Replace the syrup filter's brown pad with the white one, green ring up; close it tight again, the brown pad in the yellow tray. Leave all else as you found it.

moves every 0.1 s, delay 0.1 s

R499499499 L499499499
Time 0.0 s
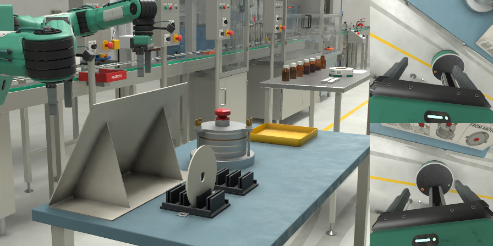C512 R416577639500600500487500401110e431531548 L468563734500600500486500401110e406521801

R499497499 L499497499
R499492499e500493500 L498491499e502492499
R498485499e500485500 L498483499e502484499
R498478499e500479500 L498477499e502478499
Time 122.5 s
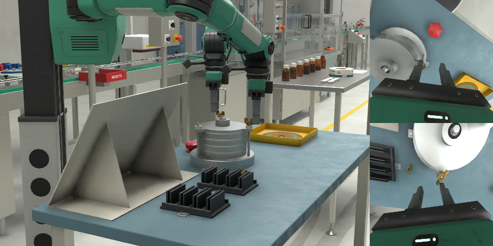C512 R553591661500600500514500599040e505501591 L527590711500600500517500599040e531501796

R475500500 L524499502e500502501
R476500508 L522499494e502503492
R485500518 L513499484e503502483
R496499523 L501499478
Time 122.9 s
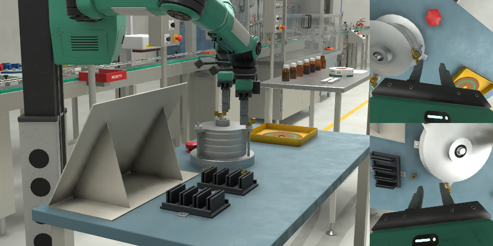C512 R544591662500600500515500599039e501500587 L537590711500600500517500599039e531501798

R509499519 L489499483
R517499512 L481499491
R513499507 L484499497
hold
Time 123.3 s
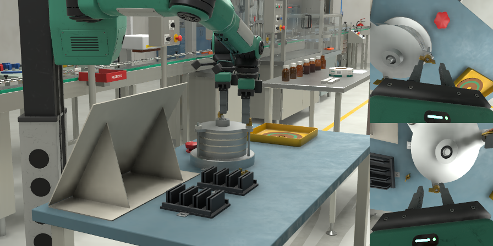C512 R547591668499600500514501599039e506501592 L534590704501600500516500599039e531501791

hold
hold
R499493499 L496495500
R496487499500500498500 L498489501500500502500
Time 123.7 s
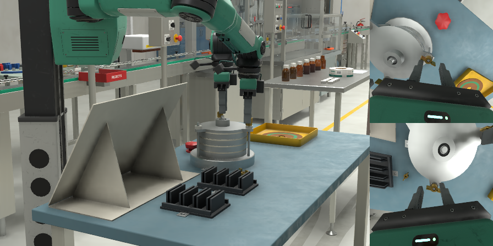C512 R548591668499600500513500599040e507501593 L533590704501600500516500599039e531501791

R495481494500492499500 L495482505500492501500
R495479486500482499500 L488479511500481500500
R495486473500468500500e481489481 L480487518500466500500e498491516
R493496463500455500500 L474497522500454501500e498495519
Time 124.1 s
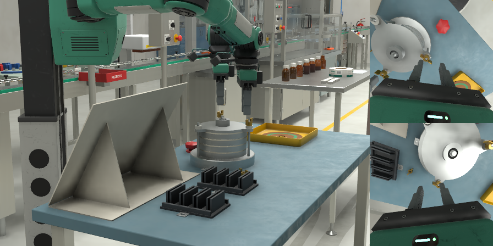C512 R546583661500600500485500599039e501496586 L528583708501600500486500599039e531497796

R493503462500450500500 L473505522500450501500e498501519
R494509466499449500500 L475511520500449501500e498508517
R495516474499449500500 L479518517500449501500
R497522481500448500500 L484524515500449500500
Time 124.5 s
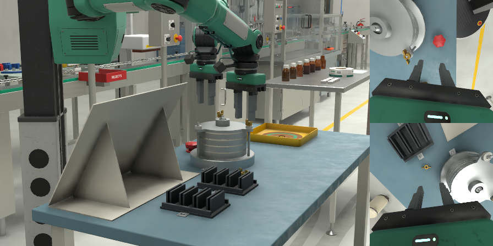C512 R544587647500600500426500568039e492496579 L519586716500600500427500568039e530498801

R497531489500448500500 L486530512500448500500
R498537494499449499500 L488534510500448500500e497532504
R499541498499449499500e512513509 L489535509500449501500e496532505
R499540499500451500500e514512511 L490533509500450501500
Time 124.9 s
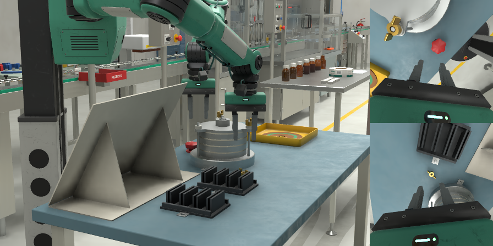C512 R543602643500600500400500495039e491502578 L513601720500600500400500495039e529510805

R499532501500459500500 L491528508500457500500
R498523500500470500500 L492522506500468500500
R498511500500484500500 L495511503500482500500
hold
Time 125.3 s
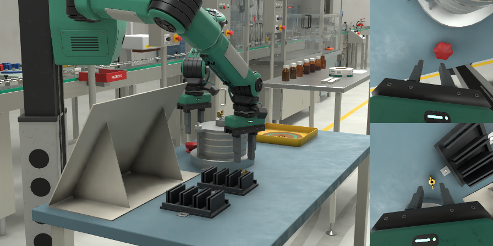C512 R543615642500600500419500442039e496507582 L510612723500600500420500440039e526525808

hold
L499499501
R500500501500500499491
R499506501
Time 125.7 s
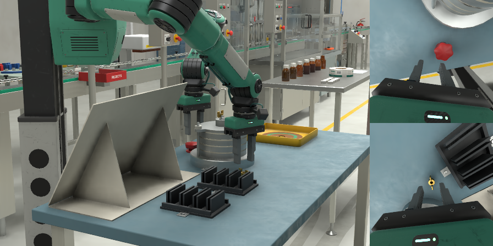C512 R543615642500600500419500442039e496507582 L510612723500600500420500440039e526525808

R498512500499501500500
R498514500
R499513501
R499507501
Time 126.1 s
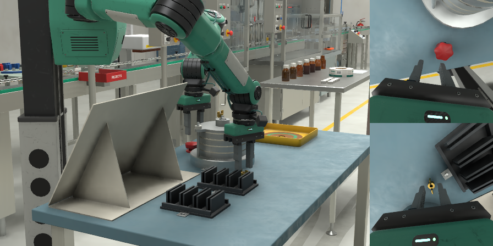C512 R543621642500600500418500442030e497510583 L510612723500600500420500440039e526525808

hold
R499499501
hold
R499499501500500500470
hold
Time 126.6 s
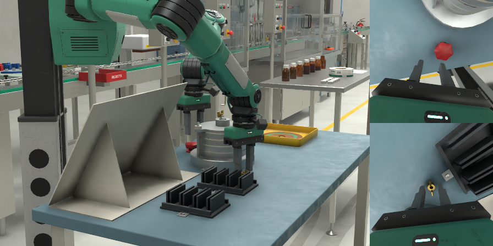C512 R543622642500600500418500442030e497511584 L510612723500600500420500440039e526525808

hold
hold
hold
hold
R499489501
